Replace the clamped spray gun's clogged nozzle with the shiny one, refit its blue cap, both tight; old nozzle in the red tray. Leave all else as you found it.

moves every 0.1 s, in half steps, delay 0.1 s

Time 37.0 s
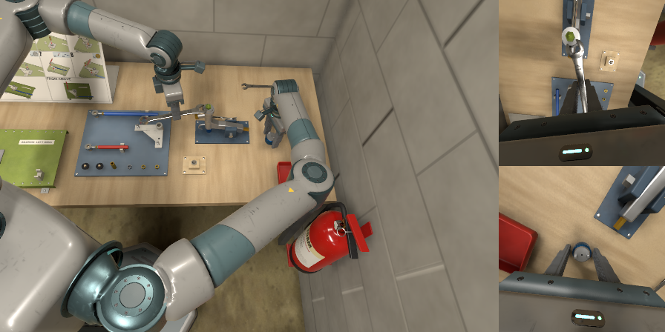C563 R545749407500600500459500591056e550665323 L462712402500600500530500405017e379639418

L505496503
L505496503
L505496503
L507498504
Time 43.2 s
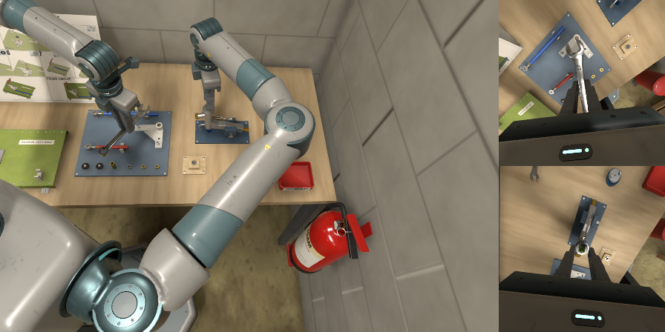C563 R487710412500600500520499402032e533638341 L428707384500600500587500451017e351633419

R499510498
R499506498502500500468
hold
hold
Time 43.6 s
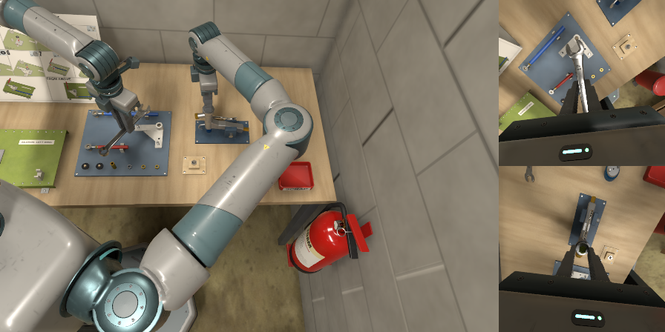C563 R487711412500600500518500402016e533639341 L428707384500600500587500451017e351633419

R500500500
hold
hold
R500500500500476500500
R500500500500448500500
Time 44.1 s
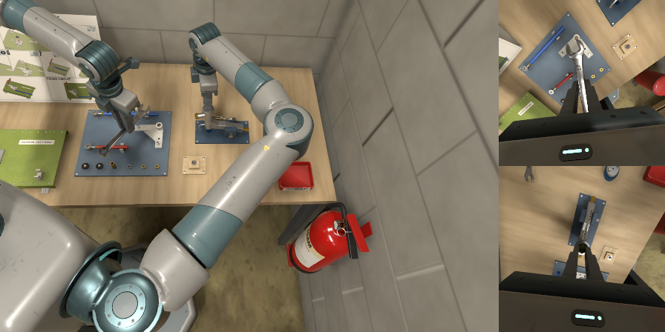C563 R487711412500600500521500402016e533639341 L428707384500600500587500451017e351633419

R500500500500410500500
R500500500502384500500
R500500500501366502500
R500500502501358502500
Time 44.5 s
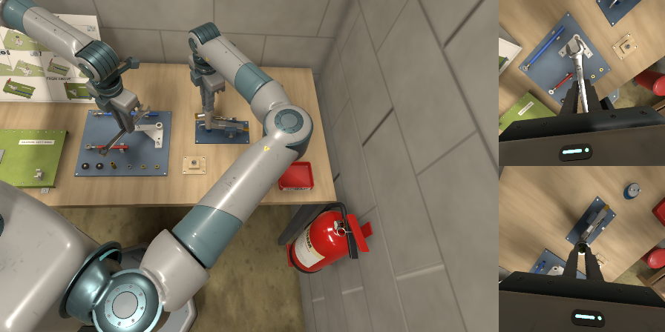C563 R487711412500600499570499429016e533640341 L428707384500600500587500451017e352633419

R500500502501356502500
R500500502502354500500
R499500504502354500500
R499500504502354500500
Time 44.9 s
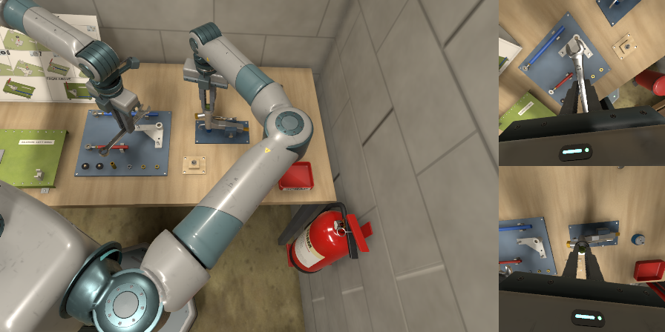C563 R487711411500600499600500502016e533642341 L428707384500600500587500451017e352633419

R497500503501354502500
R497500503501354502500
R495500503501354502500
R495500503501354502500
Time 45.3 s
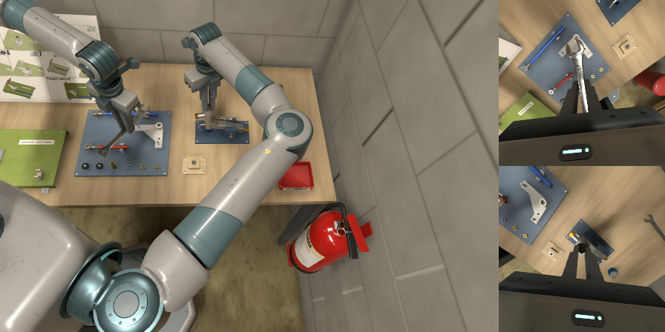C563 R487711412501600499567500574016e533643341 L428707384500600500587500451017e352633419

R495500503501354502500
R494500500501354502500
R494500500501354502500
R494500500500354502500
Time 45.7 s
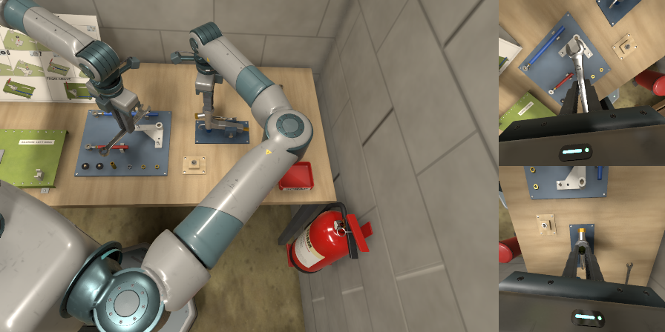C563 R488711412501600500492500600016e534644341 L428707384500600500587500451017e352633419

R494500500500354502500
R494500499500354502500e498502501
R494500499500354502500
R495500497500354502500
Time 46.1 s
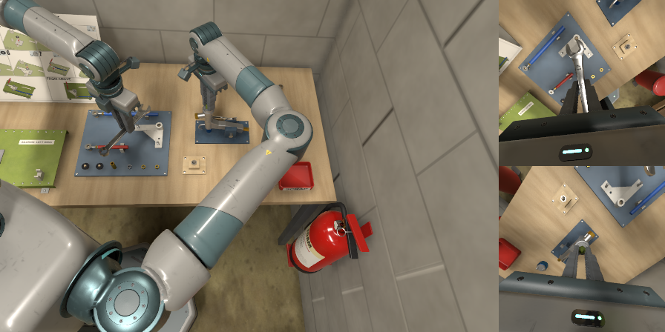C563 R487711412501600500422500562016e534644341 L428707384500600500587500451017e351633419

R495500497500354502500
R495500497500360502500
R495500497500386500500
R497500497500418500500
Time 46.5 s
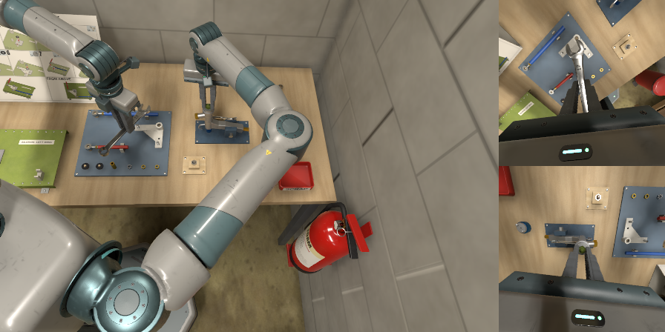C563 R487711413500600500400500491016e534645341 L428707384500600500587500451017e351633419

R497500495500452500500
R497500495500476502511
R499500496500492500500
R499500496500502500500
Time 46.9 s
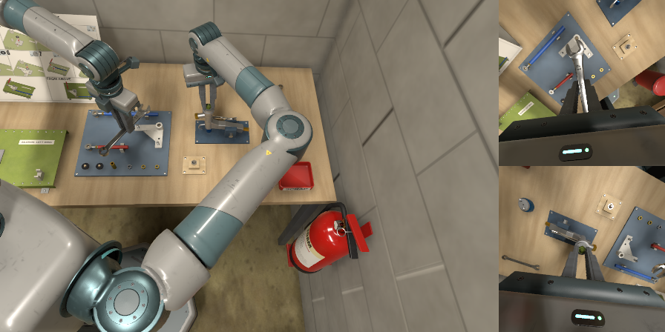C563 R487712412500600500404500471027e534645341 L428707384500600500587500451017e351633419

R500498498500524500500
R499498498500548500500
R499498498500582500500
R499498498500608500500
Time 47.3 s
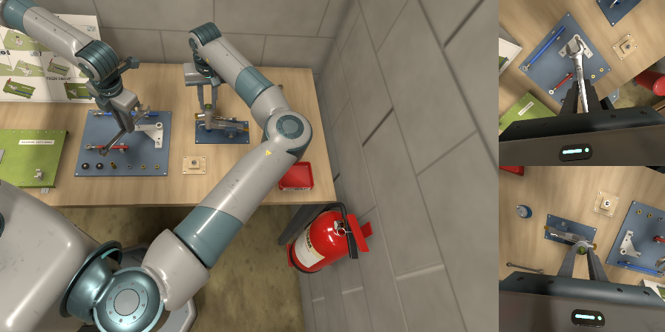C563 R487712412500600500400500493027e534645341 L428707384500600500587500451017e351633419

R500498498500624500500
R501498496500632500500
R501498496500636500500e498494501
R501498496500636500500
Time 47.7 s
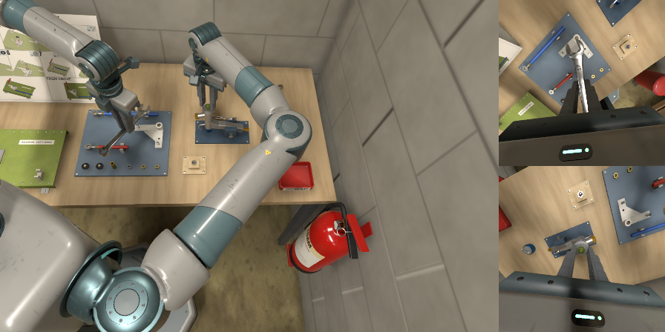C563 R487712412500600500421500561027e533645341 L428707384500600500587500451017e351633419

R500498498500636500500
R500498498502636500500
R499498498502636500500
R499496498500636500500
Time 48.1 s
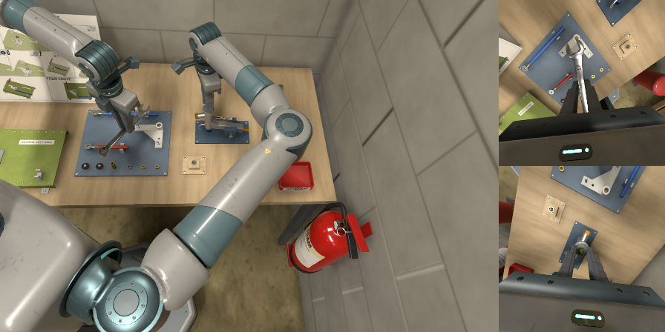C563 R487712412500600500485500599027e534644341 L428707384500600500587500451017e351633419

R499496498500636500500
R500498498500636500500
R501498496500636500500
R501498496500636500500
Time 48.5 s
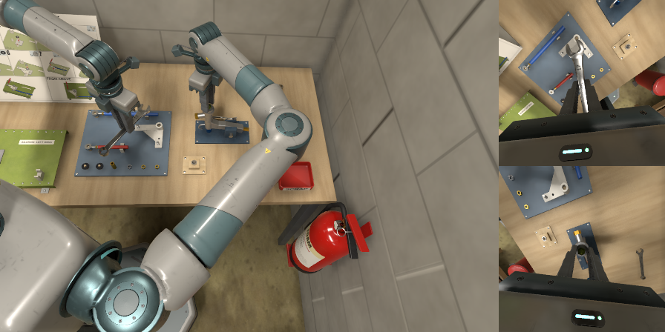C563 R487712412500600500558500581027e534643341 L428707384500600500587500451017e351633419

R501498496500636500500
R499498498500636498500e495494503
R499498498500636498500
R499498498500636500500
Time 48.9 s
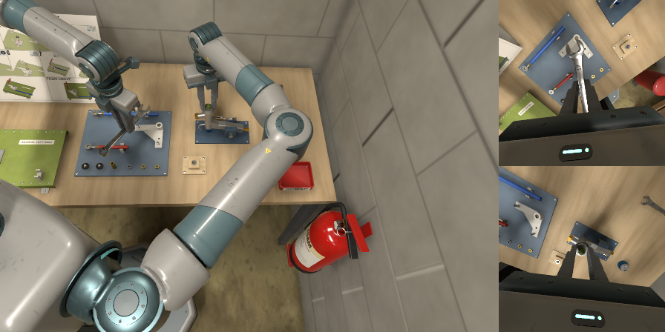C563 R487711412500600500598500517027e533642341 L428707384500600500587500451017e351633419

R499500498500636500500
R500498498500632500500
R500498498500606500500
R501498496500574500473
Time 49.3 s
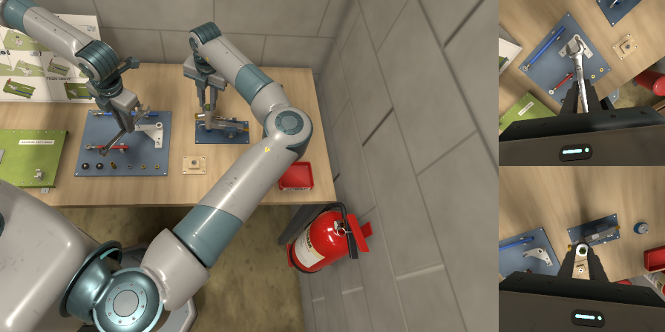C563 R487712412500600499585500447027e533642341 L428707384500600500587500451017e351633419

R501498496500542500500
hold
R496498499502508500500
hold
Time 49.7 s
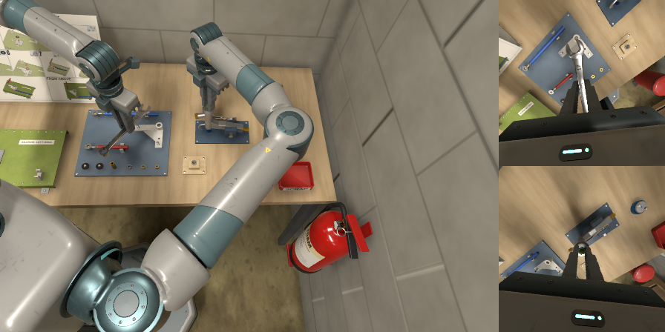C563 R487712412500600499574500433016e534641341 L428707384500600500587500451017e352633419

hold
R496498499500500500500
hold
hold
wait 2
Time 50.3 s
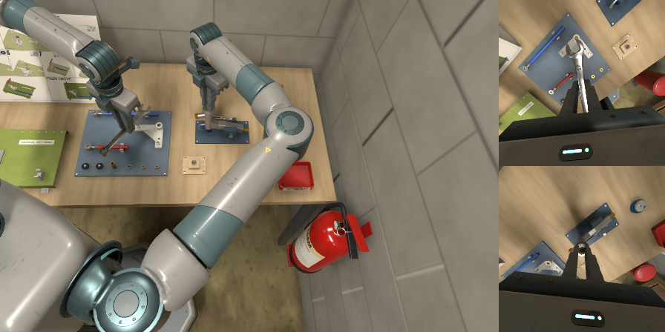C563 R487712412500600499573500432016e534641341 L428707384500600500587500451017e352633419

R496498499502476500500
R496498499502448500500
R496498499500414500500
R496498499500388500500
R497498497500372502500e498502501
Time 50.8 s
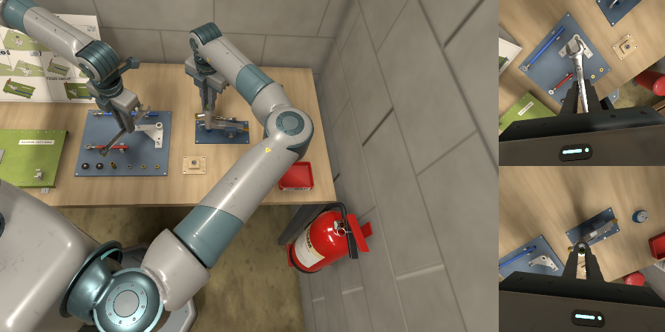C563 R487712412500600500590500457016e533642341 L428707384500600500587500451017e351633419

R497498497500366502500
R497498497500362502500
R497498497500362502500
R497498497500362502500
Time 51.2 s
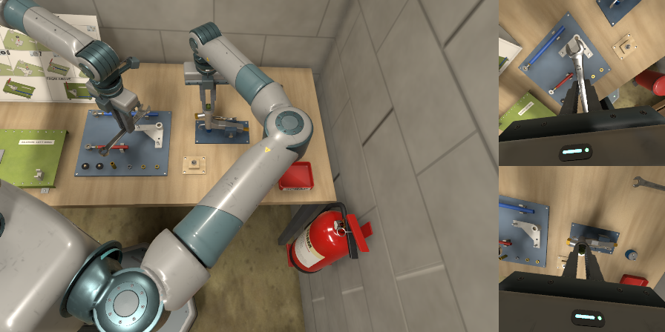C563 R487712412500600499595500530016e533642341 L428707384500600500587500451017e351633419

R497498497500362502500
R499498498500362502500
R499498498500362502500
R499498498500362502500
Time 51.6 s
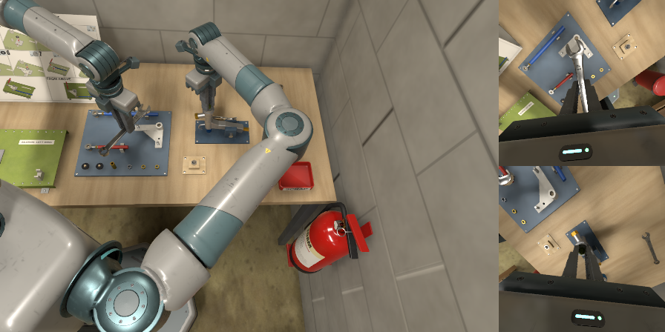C563 R487711412500600500548500588016e534643341 L428707384500600500587500451017e351633419

R499498498500362500500
R499498498500362500500
R498498500500364500500
R498498500500364500500
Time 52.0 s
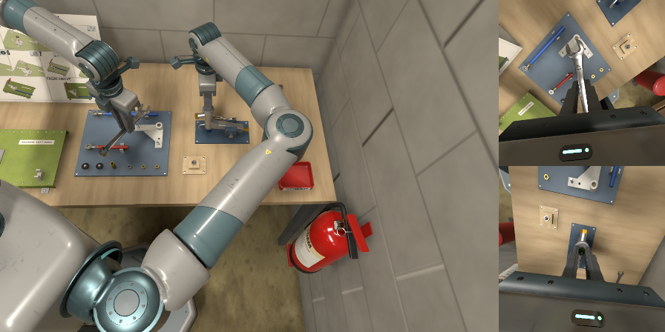C563 R487711412501600500472500596016e534644341 L428707384500600500587500451017e351633419

R498498500500364500500
R498498500500364500500
R498498500500364500500
R498498500500364500500
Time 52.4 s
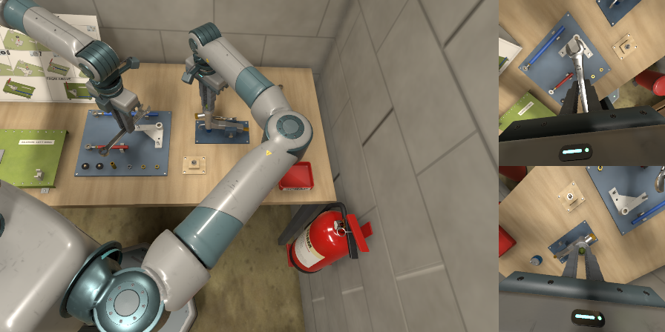C563 R487711412501600500413500549016e534645341 L428707384500600500587500451017e351633419

R498498500500368500500
R498498500500392500500
R498498500500424500500
R498498500500456502500
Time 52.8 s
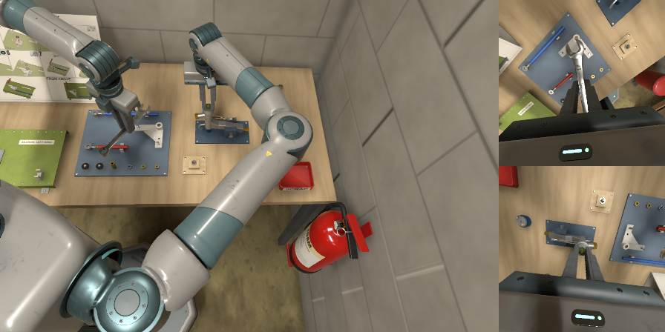C563 R487711412501600500402501483016e534645341 L428707384500600500587500451017e351633419

R498498500500480502511
hold
R498498500500504500500
R499498498500526500500e498496501
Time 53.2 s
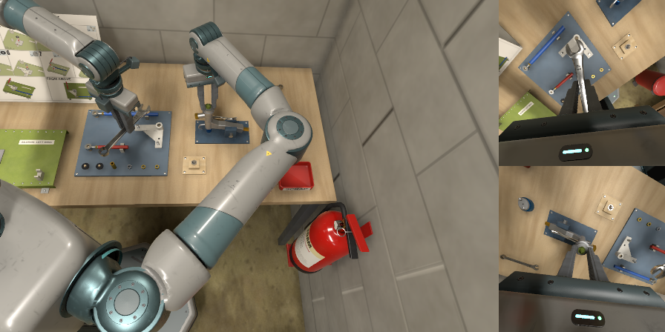C563 R487711412500600500405500470027e534646341 L428707384500600500587500451017e351633419

R499498496500552500500
R501498496500586500500
R501500496500612498500
R500498498500630498500
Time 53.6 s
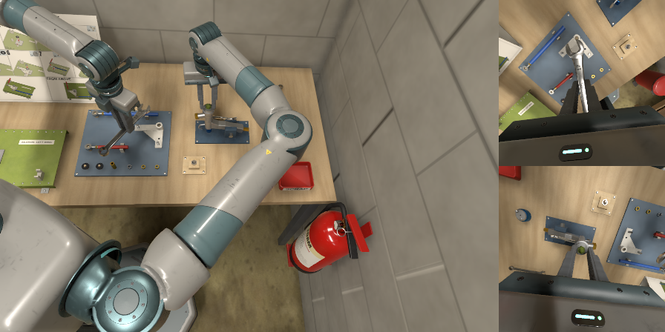C563 R487711412500600500400500502027e534645341 L428707384500600500587500451017e352633419

R499498498500636500500
R499498498502640500500
R501498496502640500500
R501498496500642500500e498496501
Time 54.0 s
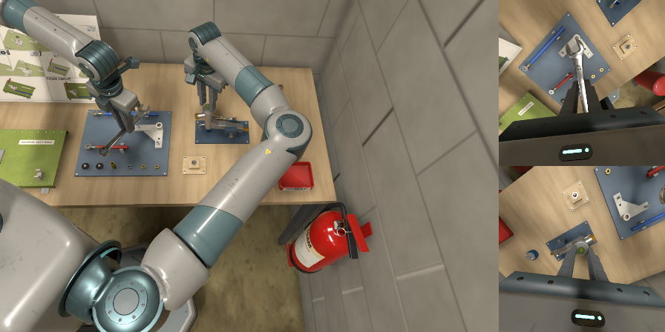C563 R487711412500600500429500571027e534645341 L428707384500600500587500451017e352633419

R501498496500642500500
R499498498500642500500
R499498498500640500500
R500496498500640500500
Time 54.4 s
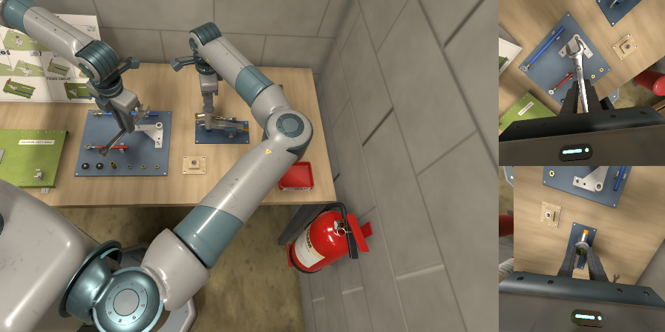C563 R487712412500600500502500600027e534644341 L428707384500600500587500451017e352633419

R500496498500642500500
R500496498500642500500
R499498498500636498500
R499498498500608498500e495492503
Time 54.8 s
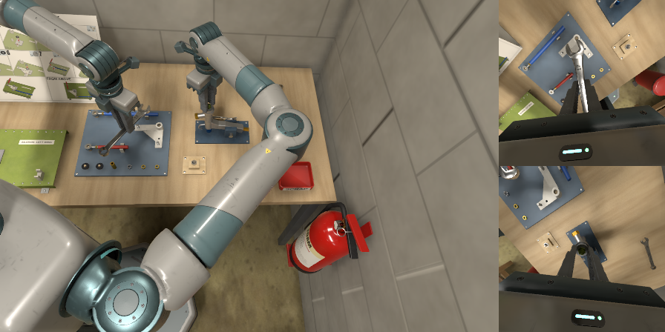C563 R487711412500600499573501569027e534643341 L428707384500600500587500451017e352633419

R499498498500576500473
R501498496500544500500
R499498496500522500500
hold
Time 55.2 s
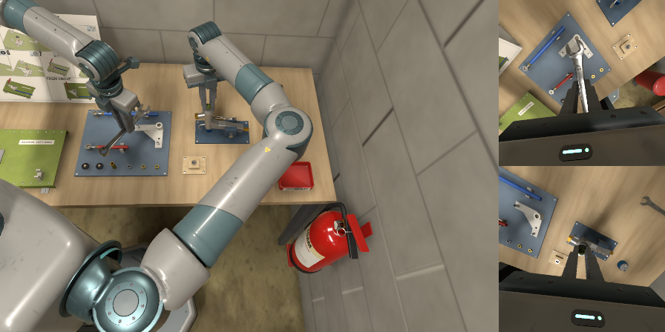C563 R487711412500600500595500532016e533642341 L428707384500600500587500451017e352633419

hold
hold
hold
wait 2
R499498496500474502500
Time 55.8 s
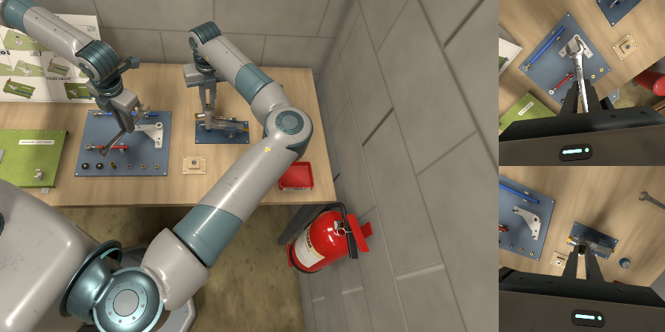C563 R487711412500600500595500530016e533642341 L428707384500600500587500451017e352633419

R499498496500446502500
R499498496500412500500
R500498494500386500500
R500498494500370500500
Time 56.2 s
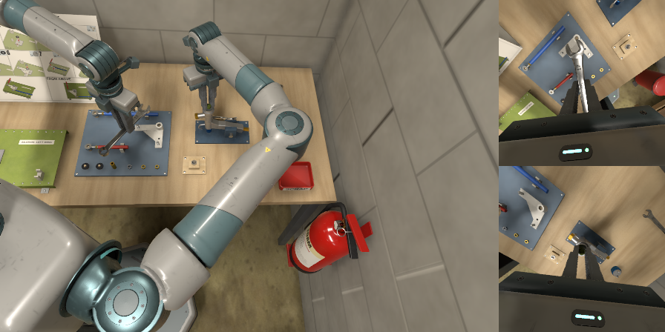C563 R487711412500600500575500566016e533642341 L428707384500600500587500451017e351633419

R500498494500362500500
R501498496500360500500
R501498496500358500500
R501498496500358500500
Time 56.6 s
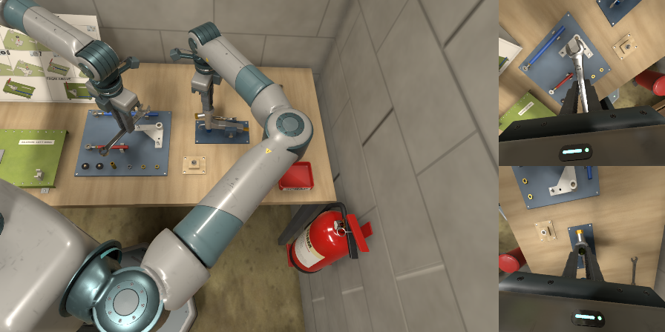C563 R487711412500600500507500600016e534643341 L428707384500600500587500451017e351633419

R501498496500358500500
R503498497500358500500
R502498499500358500500
R500496498500360500500
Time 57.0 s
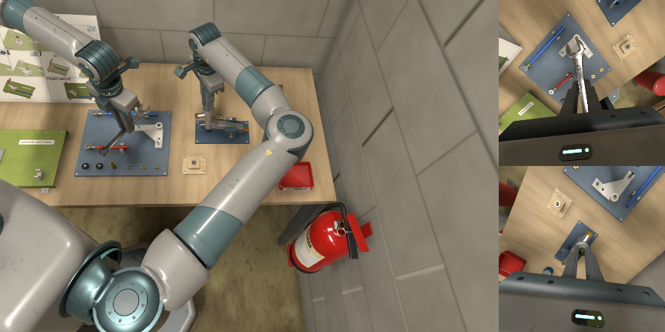C563 R487711412500600500433500574016e534644341 L428707384500600500587500451017e351633419

R500496500500360500500
R500496500500358500500
R500494500500364500500
R500494500500390500500
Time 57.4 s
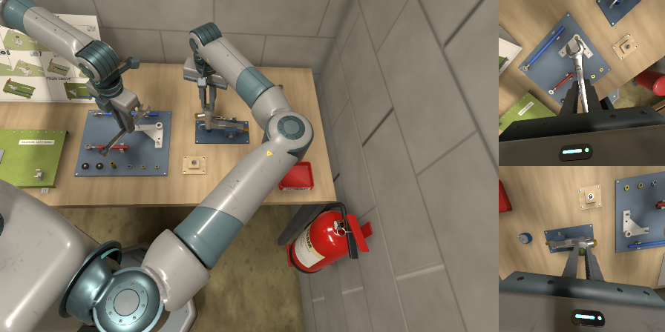C563 R487711412500600500400500504016e534645341 L428707384500600500587500451017e352633419

R498494500500422500500
R498494500502454500500
R498496500502478500500
hold
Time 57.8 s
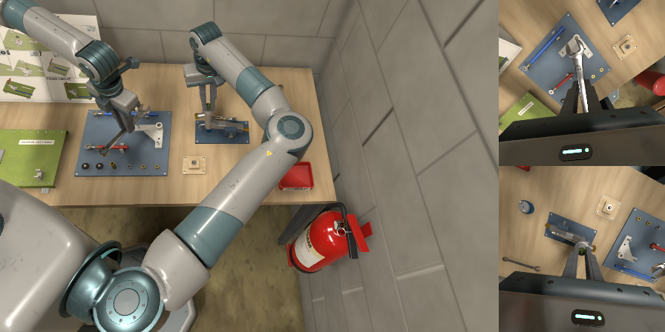C563 R487711412500600500405500470016e534645341 L428707384500600500587500451017e352633419

hold
hold
hold
R498492500
R498484500
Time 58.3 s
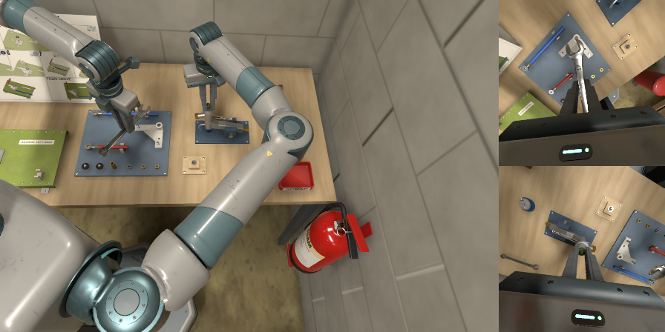C563 R487711412500600500405500469016e534645341 L428707384500600500587500451017e352633419

R498472500
R498460500
R503452495500502500500
R511450490500504500500
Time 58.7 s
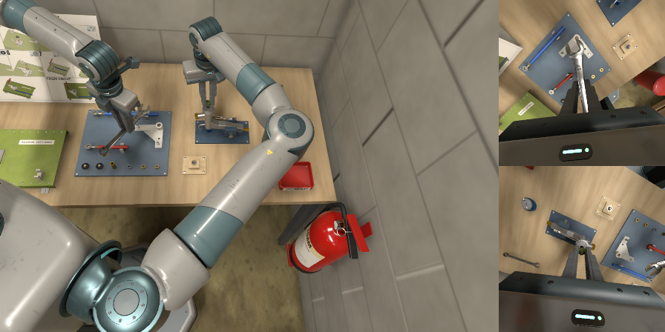C563 R487705412500600500405500469016e534642341 L428707384500600500587500451017e351633419

R530460479500508500500
R551476467500512500500
R578498453500518500500e554496450
R597514442500522500500
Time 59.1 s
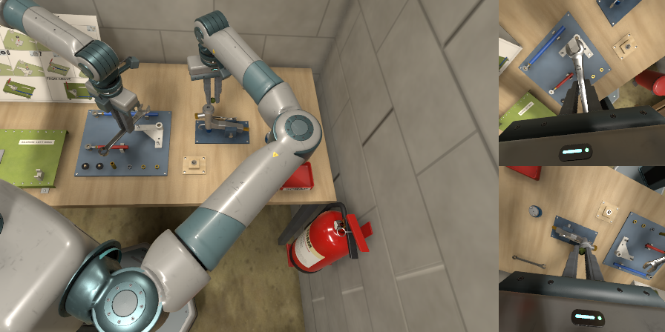C563 R494701408500600500403500475016e539640336 L428707384500600500587500451017e351633419

R611528435500526500500
R616536430500528500500
R619540429498528500500
R616542430498528500500
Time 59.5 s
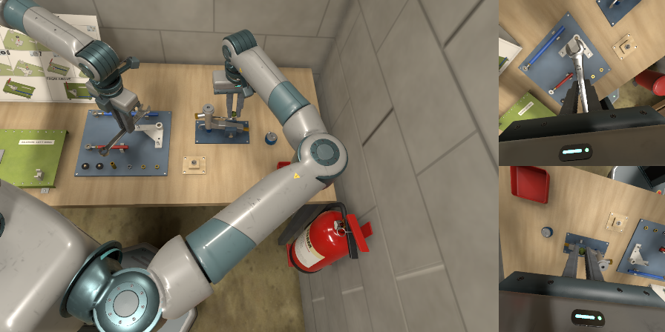C563 R513706397500600500401500490016e552642322 L428707384500600500587500451017e351633419

R616544430498528500500
R616546430500528500500
R618546431500528500500
R616546430500528498500
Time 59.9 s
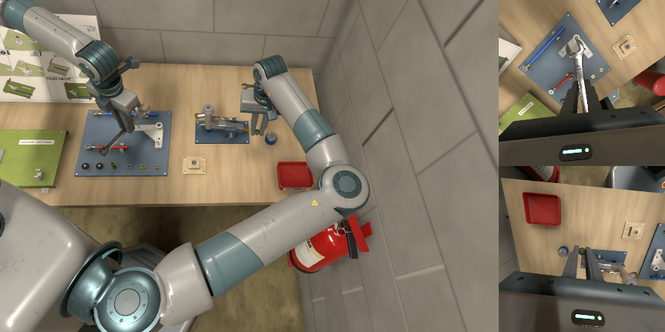C563 R532714386500600500400500506016e562647306 L428707384500600500587500451017e351633419

R616544432500528498500e538518415
R614546432500528498500
R612546433500528500500
R602546439500526500500
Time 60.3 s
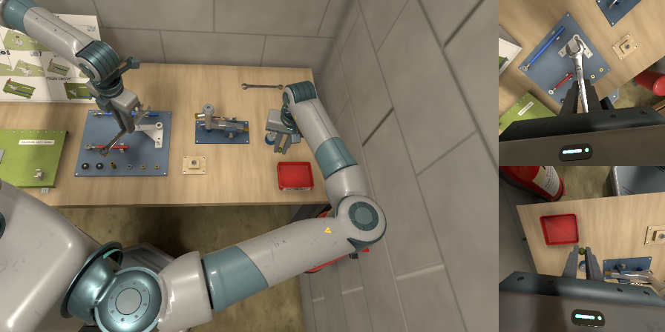C563 R551722376500600500402500521016e568651292 L428707384500600500587500451017e351633419

R585544449500522498500
R563540462499516498500
R539532475
R520522486
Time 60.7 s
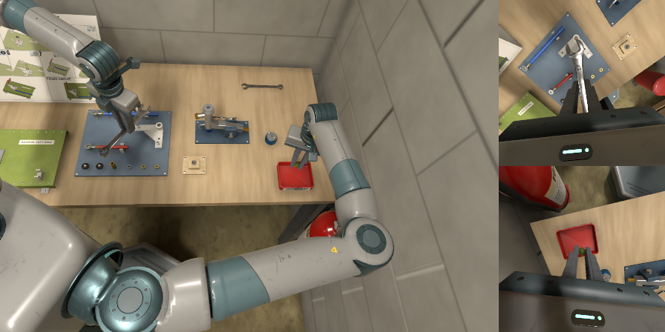C563 R564729369500600500405500531016e570654284 L429707384500600500587500451017e351633419

R506512493500502500500
hold
hold
hold
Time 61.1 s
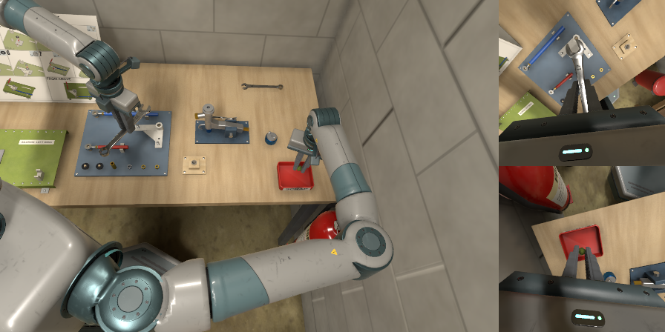C563 R565731368500600500405500532016e570655283 L428707384500600500587500451017e351633419

R498504500
R500514500
R500526500
R500538500
R500548500
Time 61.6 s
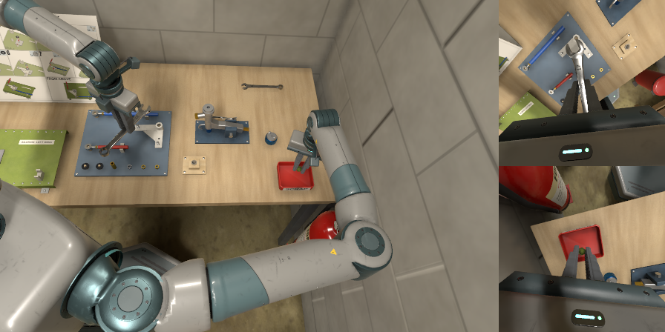C563 R565734368500600500405500532016e570656284 L428707384500600500587500451017e351633419

R500554500502500499500
R500548500
R498540500
R498528500
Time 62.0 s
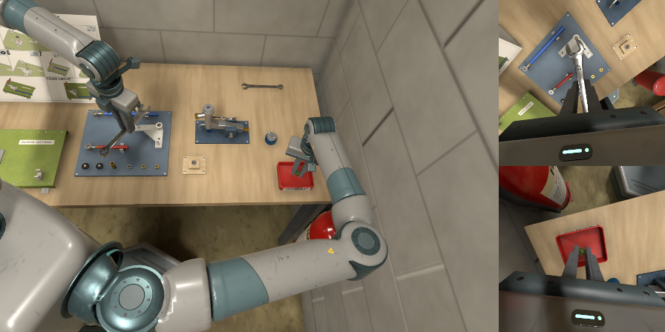C563 R565743368500600500405500532016e569660284 L428707384500600500587500451017e351633419

R496518499
hold
hold
R498498500
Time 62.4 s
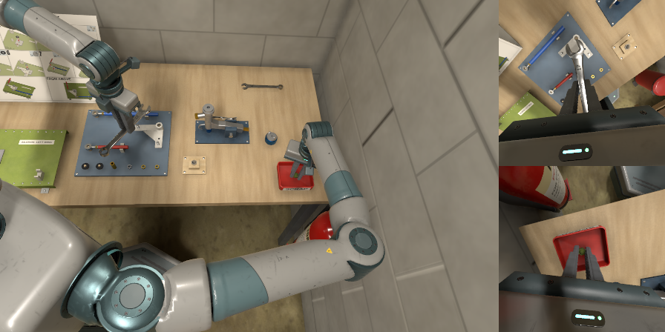C563 R565746368501600501405500532016e569661284 L428707384500600500587500451017e351633419

hold
hold
R498498500500500500514
hold
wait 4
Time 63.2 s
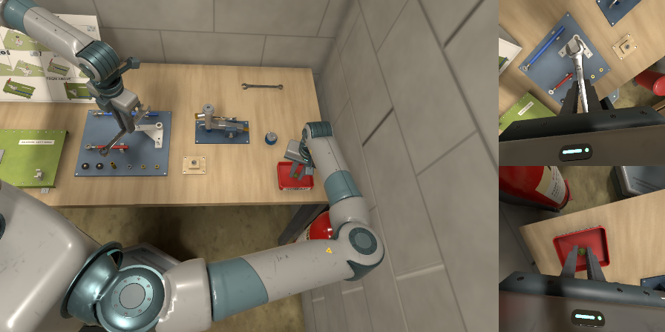C563 R565746369500600500405500532030e569661284 L428707384500600500587500451017e351633419

R499494498
R499490498
R498480500
R498468500
R492458500
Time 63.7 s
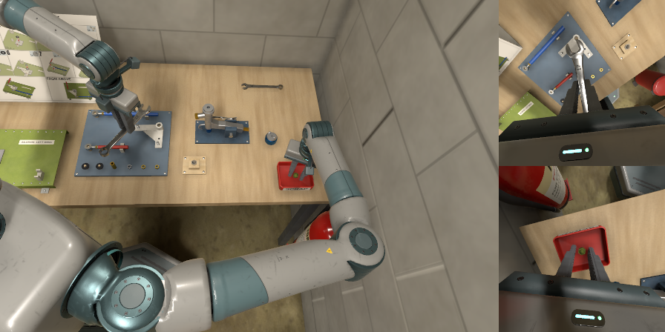C563 R565744369500600500405500532030e569661284 L428707384500600500587500451017e351633419

R484450500e500476506
R467452500500496500500e500476510
R446458503500494500500
R416470506500490500500
